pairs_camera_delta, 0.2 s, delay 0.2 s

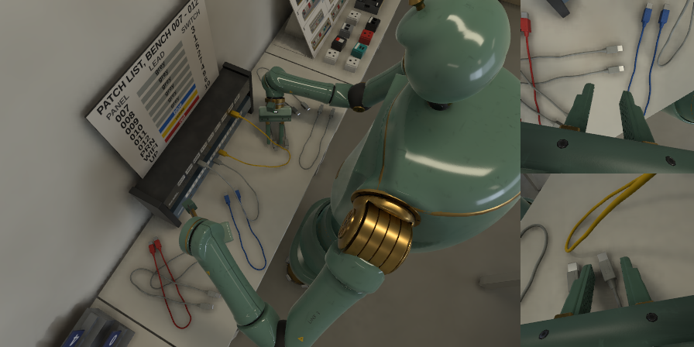R 52 -119 1119, 1 94 35, -100 2 -3, 33. L -129 171 827, -6 19 98, 96 -27 11, 33. Base. Camera 998, -2 -41 -91

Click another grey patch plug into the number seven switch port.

R: position x=+0 y=+3 z=+4 rotation rx=+0.1 ry=+0.1 rz=+0.1 | L: position x=+0 y=-1 z=+1 rotation rx=+0.0 ry=+0.2 rz=+0.4
